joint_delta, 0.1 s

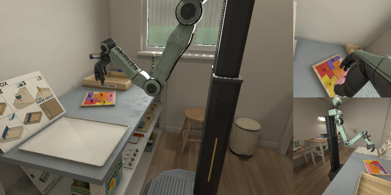R joints 1 17 116 -23 -102 31, 619 -77 193, 2 1 -100, 73 -69 0, 59, tips 19 17 148, 31 95 150, 8 95 150, -13 49 80. Torso joints 681. Base. Camera -6 951 551, 26 -89 -38, -96 -29 2

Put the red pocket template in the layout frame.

R510491515526500466500t500500500i500500500m500500500r500500500 B500500500
